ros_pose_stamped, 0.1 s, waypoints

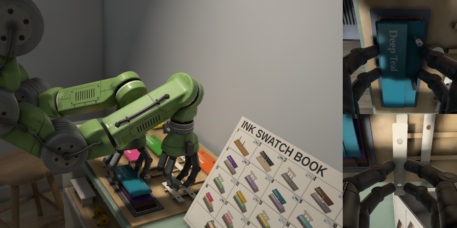R 456 -218 811, 0 0 -100, 100 0 0, 10, tips 19 -13 146, 18 13 146, -18 12 145, -18 -14 145. L 366 -95 786, 0 0 -100, 100 -1 0, 52, tips 18 34 146, 18 -35 146, -18 -35 146, -18 34 146. Base. Camera -11 -978 1368, 46 80 -38, 88 -48 5
right_pose: {position: {x: 0.4561, y: -0.2178, z: 0.8108}, orientation: {x: 0.706, y: 0.708, z: 0.001, w: 0.001}}
right_gripper: {position: 0.0103}
right_thumb: {thumb_x: 0.0185, thumb_y: -0.0129, thumb_z: 0.1456}
right_index: {index_x: 0.0184, index_y: 0.0134, index_z: 0.1457}
right_middle: {middle_x: -0.0184, middle_y: 0.0122, middle_z: 0.1454}
right_ring: {ring_x: -0.0184, ring_y: -0.0142, ring_z: 0.1455}
left_pose: {position: {x: 0.3660, y: -0.0946, z: 0.7862}, orientation: {x: 0.709, y: 0.705, z: 0.002, w: 0.000}}
left_gripper: {position: 0.0524}
left_thumb: {thumb_x: 0.0184, thumb_y: 0.0336, thumb_z: 0.1463}
left_index: {index_x: 0.0184, index_y: -0.0349, index_z: 0.1463}
left_middle: {middle_x: -0.0184, middle_y: -0.0345, middle_z: 0.1463}
left_ring: {ring_x: -0.0184, ring_y: 0.0340, ring_z: 0.1462}
base: {forward: 0.0000, left: 0.0000, turn_left: 0.000}

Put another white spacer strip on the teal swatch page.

right_pose: {position: {x: 0.4558, y: -0.2171, z: 0.8107}, orientation: {x: 0.702, y: 0.712, z: -0.003, w: 0.000}}
right_gripper: {position: 0.0000}
right_thumb: {thumb_x: 0.0185, thumb_y: 0.0120, thumb_z: 0.1317}
right_index: {index_x: 0.0184, index_y: -0.0224, index_z: 0.1229}
right_middle: {middle_x: -0.0184, middle_y: -0.0226, middle_z: 0.1235}
right_ring: {ring_x: -0.0184, ring_y: 0.0199, ring_z: 0.1263}
left_pose: {position: {x: 0.3662, y: -0.0947, z: 0.7759}, orientation: {x: 0.709, y: 0.705, z: 0.000, w: 0.001}}
left_gripper: {position: 0.0378}
left_thumb: {thumb_x: 0.0184, thumb_y: 0.0193, thumb_z: 0.1429}
left_index: {index_x: 0.0184, index_y: -0.0145, index_z: 0.1414}
left_middle: {middle_x: -0.0184, middle_y: -0.0131, middle_z: 0.1418}
left_ring: {ring_x: -0.0184, ring_y: 0.0136, ring_z: 0.1418}
base: {forward: -0.0001, left: -0.0001, turn_left: 0.000}
